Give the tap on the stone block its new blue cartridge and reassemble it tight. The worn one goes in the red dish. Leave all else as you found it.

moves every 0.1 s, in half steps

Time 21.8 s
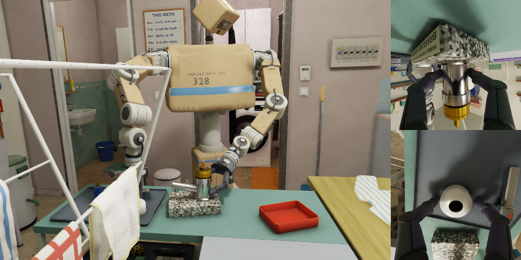C512 R450608455500600500491500600071t500456646i500544647e436505497 L506599461440542433574500433044t500529646i500469646e585540541

R502490503500506500500
R502482503500516500500
R499470503500528500500
R499456503500544500500t500504500i500495500
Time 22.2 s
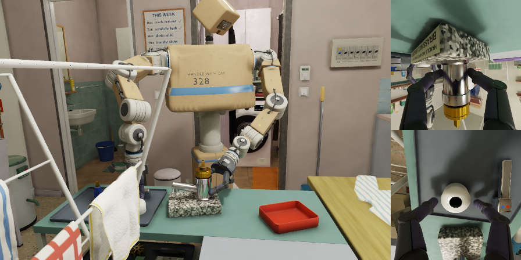C512 R450604454500600500507500600071t500456646i500544647e434503497 L506599461439542433574500433044t500529646i500469646e585540541

R502430503500564500500
R509408506500584500500t500503500
R529410507500592500500t500513498i500481497
R554420509503596501500t500506499i500492499e522466493
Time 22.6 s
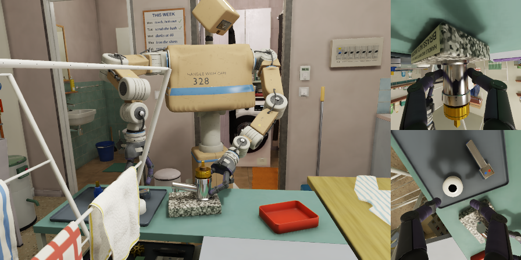C512 R454587455501600499563500578050t500465646i500532645e428495497 L506599461440542433575500433044t500529646i500469646e585540541

R578434512503596501500t500498500i500503500e546460486 Le493498500
R589444514503596501500e560456485
R591450513500594500500e565460489
R592454514500592500500t500499500e566468491
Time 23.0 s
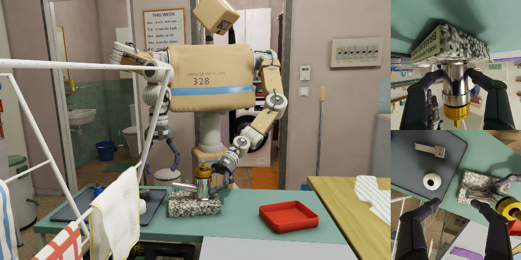C512 R473575457500600500598500517061t500460646i500538646e439486495 L506599461439542433574500433044t500529646i500469646e585540541

R595450515500594500500e574466495
R593450512502594499500e582468500
R591452513502594499500e585472505
R591454513500594500500e584474510
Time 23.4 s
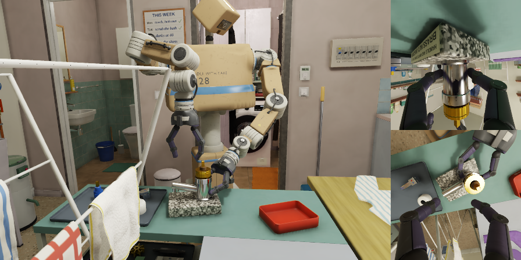C512 R493565459500600500587500450061t500461646i500539646e455479495 L506599461439542433574500433044t500529646i500469646e585540541

R577474513500594500500e577484513
R560496510499596498500e563506510
R536526507499596498500e538534503
R515552504499596498500
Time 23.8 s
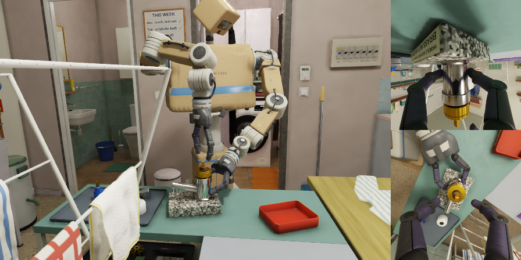C512 R505568460500600500533500406061t500461646i500539646e468480497 L506599461439542433574500433044t500529646i500469646e585540541

R502562503500586500500
R499560503500576500500t500505500i500495500
R499546503498546501500
R498530504t500505500
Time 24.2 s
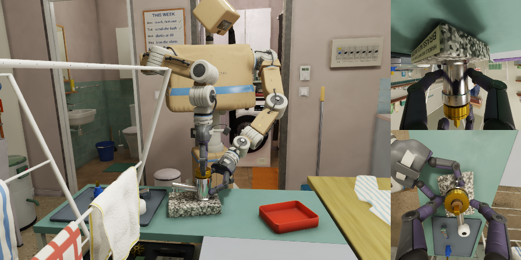C512 R505579460499600501488501401054t500465646i500535646e470491497 L506599461439542433574500433044t500529646i500469646e585540541

R498516504499502498500t500505500i500495500
Rt500505500i500500501
Rt500505500i500501500
Rt500505500i500501500
Rt500506499i500491499
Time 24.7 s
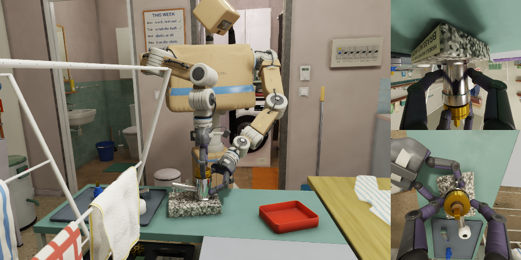C512 R505581460500600500488500401047t500471646i500535647e470492497 L506599461439542433574500433044t500529646i500469646e585540541

Rt500518494i500472492
R497498502t500529488i500457482
R495498503t500532486i500454479
Rt500533486i500454479
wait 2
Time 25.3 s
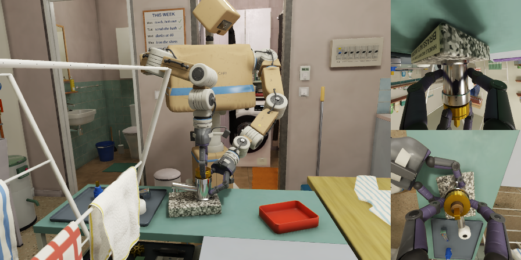C512 R505581460500600500488500401043t500472646i500532646e469492496 L506599461439542433574500433044t500529646i500469646e585540541

R495496503498476501500
R495496503498450501500
R495496503500422500500
R495496503500400500500e506478501
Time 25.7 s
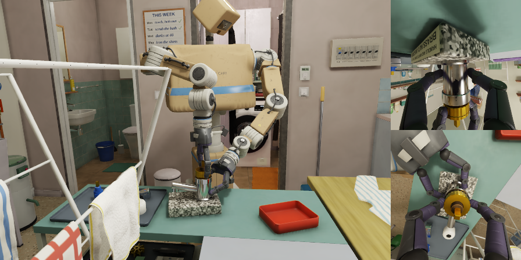C512 R505581461500600500531500405043t500472646i500532646e469491496 L506599461439542433574500433044t500529646i500469646e585540541

R493496505500388500500
R495496503500386500500
R494496502500386500500
R494496502500386500500e504494499
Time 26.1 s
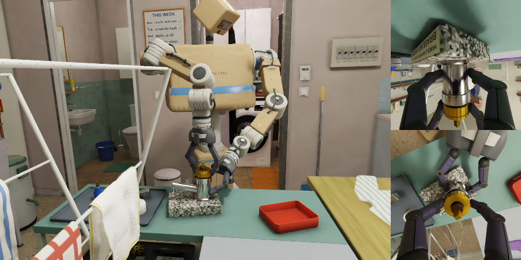C512 R504581461500600501592500460043t500472646i500532646e469486497 L506599461439542433574500433044t500529646i500469646e585540541

R496496501500386500500e506502501
R496496501500386500500e504506499
R498496501499388498500
R498496501499386498500e502500499
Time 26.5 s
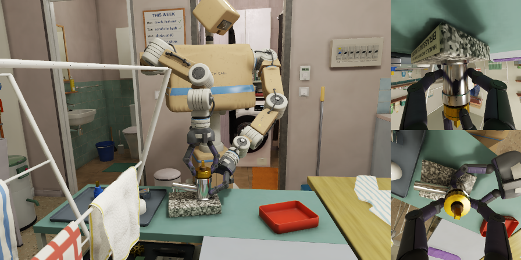C512 R503581460500600500591500541043t500472646i500532646e469485496 L506599461439542433574500433044t500529646i500469646e585540541

R498496501500388500500e507506500
R498496501500386500500e507508503
R501496502500388500500e508508502
R501496502500390500500
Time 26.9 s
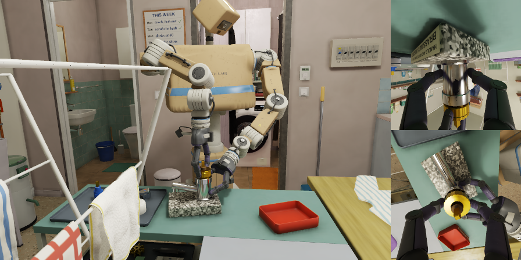C512 R503581460500600500530500595043t500472646i500532646e469486496 L506599461439542433574500433044t500529646i500469646e585540541

R501496502500388500500e511502502
R502496503500386500500e508508502
R501496504500388500500e506508501 Le489498502
R501496504500384500500e508506502
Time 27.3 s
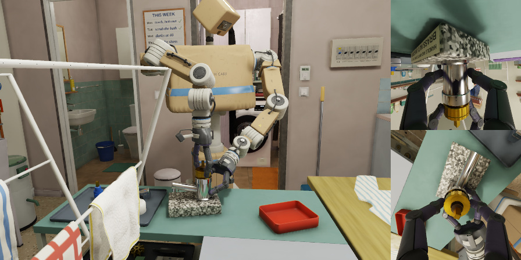C512 R504581459500600500449500586043t500472646i500532646e470486497 L506599461439542433574500433044t500529646i500469646e586541541

R501496504500384500500
R500496507500390500500e507502503
R500496507500388500500e504510502
R500496507500388500500e504506499
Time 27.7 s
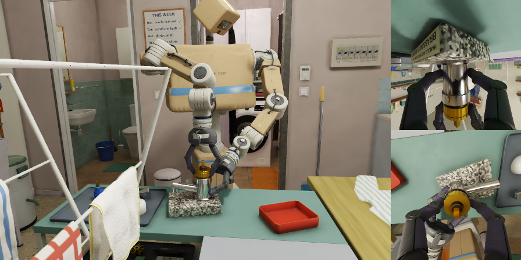C512 R505581459500600500402500519043t500472646i500532646e470486497 L506599461439542433574500433044t500529646i500469646e585540541

R498496508500388500500e505500504
R498496508500386500500e506500501
R497496507500388500500 Le493500500
R497496507500390500500t500525491i500463487
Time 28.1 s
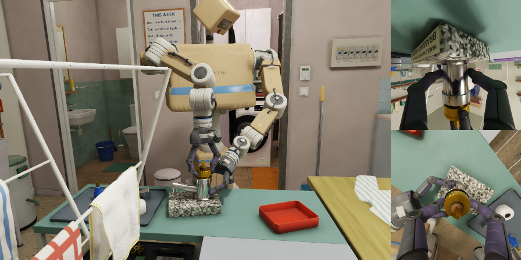C512 R505581460501600500420500440043t500472646i500532646e471485497 L506599461439542433574500433044t500529646i500469646e585540541

R496496508500386500500t500509498i500487498
R495496506500396500500t500499500i500501500
R496496505500432500500t500497500i500503500
Rt500495500i500504500
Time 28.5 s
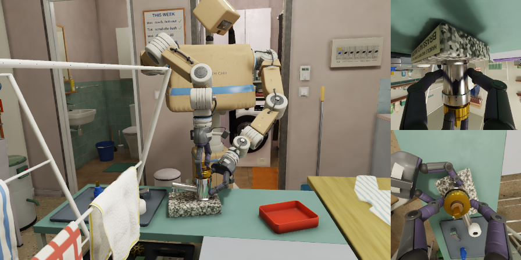C512 R505581460500600500469500405049t500469646i500535646e472481498 L506599461439542433574500433044t500529646i500469646e585540541

Rt500490500i500507500
Rt500491500
Rt500495500i500502500
R498498504498522501500
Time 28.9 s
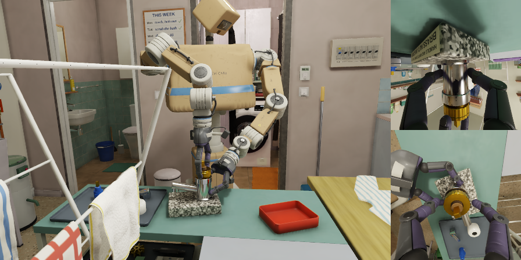C512 R505581460500600500467500406063t500461646i500540646e472481498 L506599461439542433574500433044t500529646i500469646e585540541

R498498504498568501500
R498498504500604500500
R498498501500616500500
R497496502500618500500
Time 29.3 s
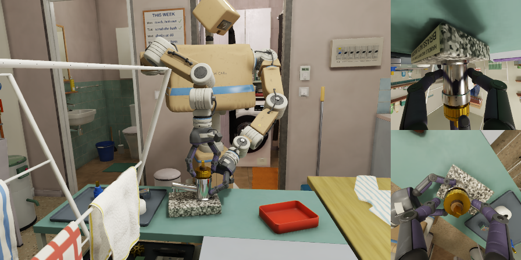C512 R505581460500600500411500454062t500461646i500540647e470485497 L506599461439542433574500433044t500529646i500469646e585540541

R498496504500618500500
R498498504500618500500
R498498504500618500500
R498498504500618500500
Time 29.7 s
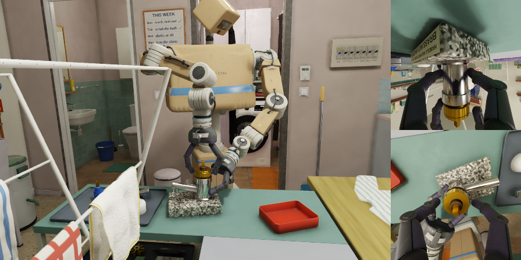C512 R504581460500600500408500540062t500461646i500540647e469489496 L506599461439542433574500433044t500529646i500469646e585540541

R498498504500618500500
R499498503500620500500e508510504
R501498504500616500500
R499496506500616500500e507502503
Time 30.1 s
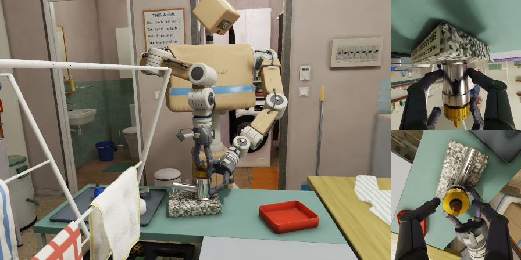C512 R505581460500600500473500596062t500461646i500540647e469492496 L506599461439542433574500433044t500529646i500469646e585540541

R498498504500618500500e508498502 Le496502501
R498498504500620500500
R499498506500616500500e504504502
R497496502500618500500e507496500
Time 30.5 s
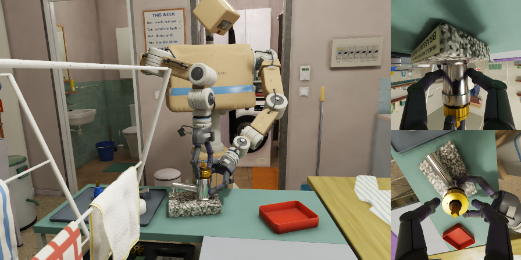C512 R504581460500600500558500581062t500461646i500540647e469492496 L506599461439542433574500433044t500529646i500469646e585540541

R498496504500618500500e507498503
R498496504500618500500e509502499
R498496504500620500500e509504499
R498498504500616500500e507504503
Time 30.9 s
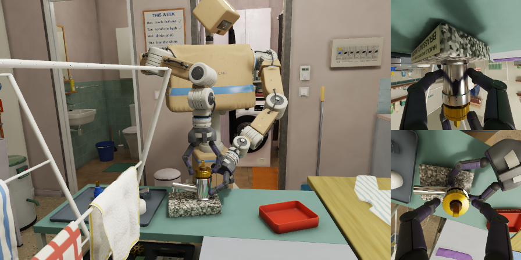C512 R504580460500600500600500507062t500461646i500540647e469492496 L506599461439542433574500433044t500529646i500469646e585540541

R498498504500618500500e507502503
R498498504500620500500e507502503
R498496504500618500500e507502500
R499496503500620500500e507502503
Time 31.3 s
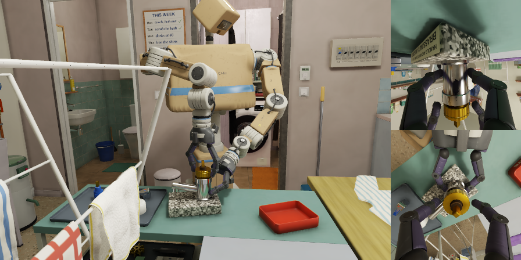C512 R504580460500600500569501427062t500461646i500540647e469492496 L506599461439542433574500433044t500529646i500469646e585540541

R499498503500618500500e506502501
R498498504500620500500t500505500i500495500 Le491498501
R498496504498620501500
R496498505498594501500t500505500i500495500
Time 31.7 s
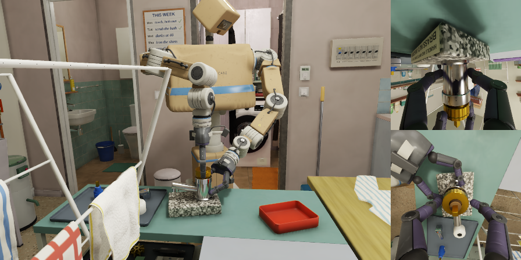C512 R504580460500600500489500401055t500465646i500536647e470493497 L506599461439542433574500433044t500529646i500469646e585540541

R497500507500550500500t500505500i500495500
R498496504499516498500t500505500i500495500
Rt500505500i500495500
Rt500499500i500499500
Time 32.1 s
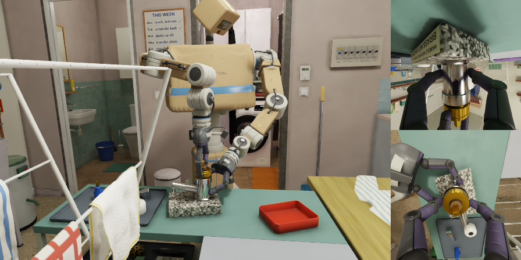C512 R504580460500600500475500403047t500467646i500531647e468494496 L506599461439542433574500433044t500529646i500469646e585540541

Rt500511497i500484496
Rt500524492i500467488
Rt500534486i500454478
R501496504500478500500t500533487i500456479
R501496502500430500500t500533487i500455479
R501496502500396500500
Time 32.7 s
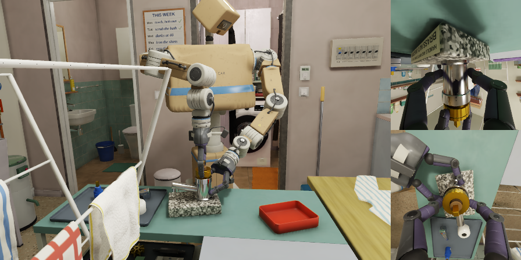C512 R504581460500600500499500400044t500470645i500530646e469493496 L506599461439542433574500433044t500529646i500469646e585540541

R503496501500384500500
R504496502500380500500e512480504
R504496502500380500500
R504496502500380500500
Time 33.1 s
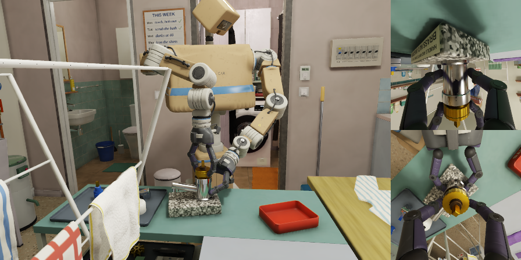C512 R504581459500600500575500434044t500469645i500530646e470489497 L506599461440542433574500433044t500529646i500469646e585540541

R503496505500380500500
R503496505500380500500
R503496505500380500500e508500504
R503496505500378500500
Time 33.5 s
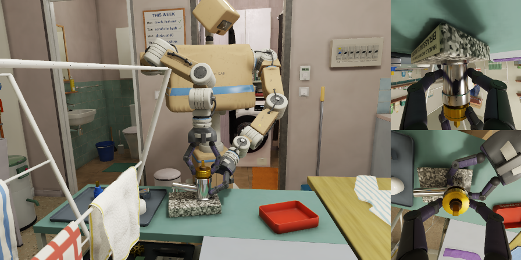C512 R504581459500600500598500518044t500469645i500529646e470486497 L506599461439542433574500433044t500529646i500469646e585540541

R502496506500382500500e506504501
R502496506500380500500e506508501
R502496506500382500500
R502496506500380500500e507504503
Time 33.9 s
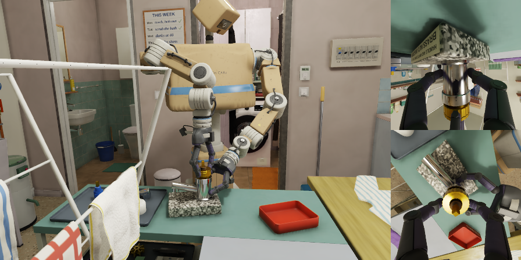C512 R505581460500600500549500587043t500469645i500530646e470486497 L506599461439542433574500433044t500529646i500469646e585540541

R500496507500380500500
R500496507500382500500e504504502
R499496506498382501500
R497496507500382500500e504504502
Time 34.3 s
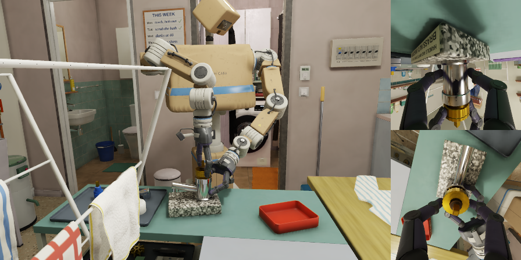C512 R505580460500600500462500592043t500470645i500530646e470485497 L506599461439542433574500433044t500529646i500469646e585540541

R497496507500384500500e502508503
R498496504500382500500e502506499
R498496504500382500500e503502501 Le496500501
R497496502500382500500e504502499
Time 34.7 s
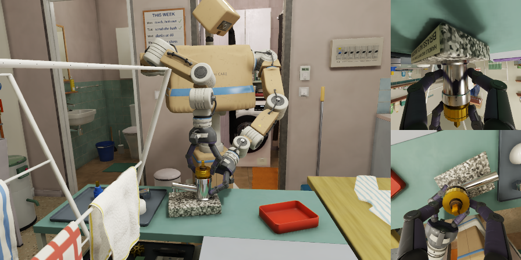C512 R504580461500600500405500530043t500470645i500530646e470485497 L506599461439542433574500433044t500529646i500469646e586541541

R497496502499380498500e500502500
R497496502499380498500e503500501 Le494500502
R498496501500382500500
R500496500500380500500t500519494i500473491
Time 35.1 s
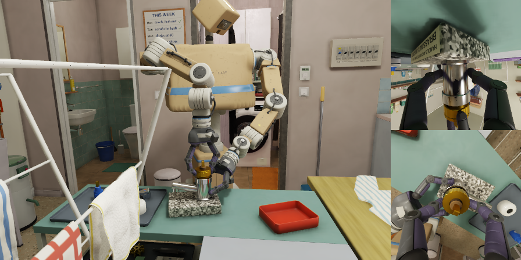C512 R504580461500600500417500445043t500470645i500530646e470484497 L506599461440542433574500433044t500529646i500469646e585540541

R500496500500380500500t500502500i500497500
R500496500499402498500t500498500i500502500
R501496502499448498500t500496500i500503500
Rt500493500i500507500
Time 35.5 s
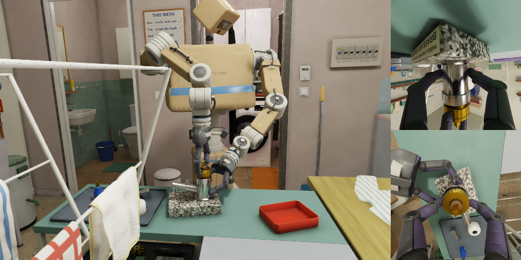C512 R504580460500600500469500405050t500467645i500533646e471480498 L506599461439542433574500433044t500529646i500469646e585540541

Rt500492500i500507500
Rt500495500
R497498502500506500500i500502500
R499498503500544500500
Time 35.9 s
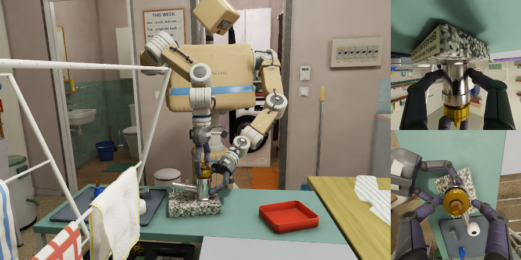C512 R504580460500600500468500405063t500460645i500539646e471480498 L506599461439542433574500433044t500529646i500469646e585540541

R499498503500590500500
R498498504500614500500
R498498504500618500500
R499498503500620500500
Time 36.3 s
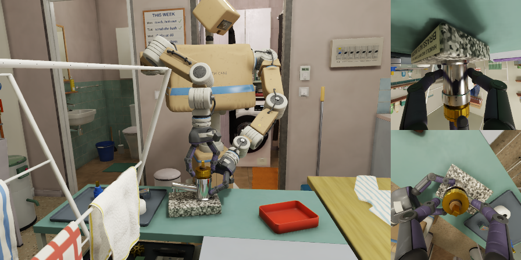C512 R504580460500600500411500454062t500460645i500539646e469484497 L506599461439542433574500433044t500529646i500469646e585540541

R499498503500618500500
R498498504500620500500
R499496503500618500500
R499496503500620500500
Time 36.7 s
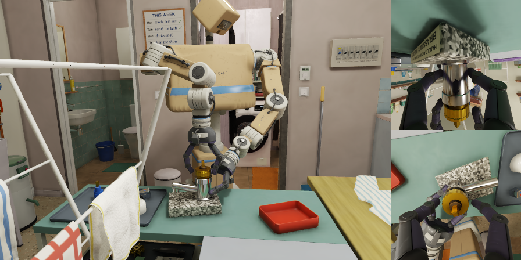C512 R504580460500600500409500541062t500460645i500539646e469489496 L506599461439542433574500433044t500529646i500469646e585540541

R499498506500616500500
R499498506500618500500e507510503
R499498506501620502500e512502504 Le496500501
R501498504500618500500e508500502
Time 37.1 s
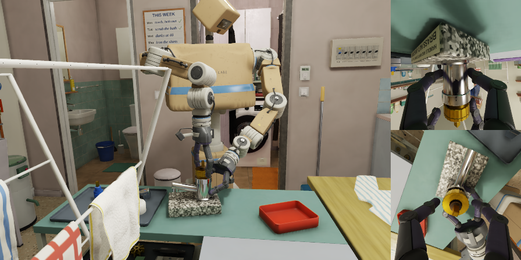C512 R504580460500600500473500596062t500460645i500539646e469491496 L506599461439542433574500433044t500529646i500469646e585540541

R499498503500618500500e505502504
R499494503500620500500e508500502
R499496506500618500500e507502503
R498496504500620500500e508502502 Le494500502
